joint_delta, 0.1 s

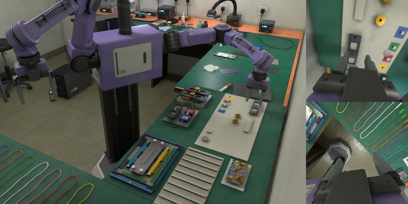R joints 165 -15 -51 105 49 -93 -27, 365 -459 1090, 0 0 -100, 0 -100 0, 94. L joints 114 79 62 93 -53 -103 -12, 480 481 857, 0 -1 -100, -84 -55 1, 52. Torso joints 655. Base. Camera 1260 -489 1563, -75 40 -53, 47 88 -1

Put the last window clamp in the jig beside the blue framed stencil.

R500500500500500501499500 L458495536462490506468500 B500500500
